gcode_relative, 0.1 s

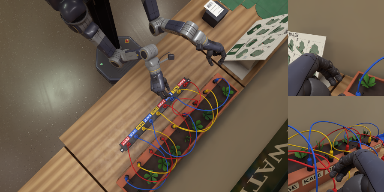R 648 -131 1033, 57 19 -80, 58 -79 22, 22, tips 15 28 124, 24 65 125, 6 65 125, -10 40 66, -22 39 59. L 721 150 1079, 59 -16 -79, -59 -76 -28, 22, tips 15 -28 125, 23 -66 125, 6 -65 125, -10 -40 66, -21 -39 59. Base. Camera 691 -379 1932, -13 16 -98, 71 70 2

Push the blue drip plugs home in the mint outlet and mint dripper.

T1 G91 G1 X-7.4 Y-8.9 Z9.9 A-4.1 B-0.1 C3.9 S21.6
T1 M100 (little) 1.0 0.1 -0.2
T2 G91 G1 X-17.1 Y1.7 Z-1.9 A3.3 B0.3 C-3.3 S21.2
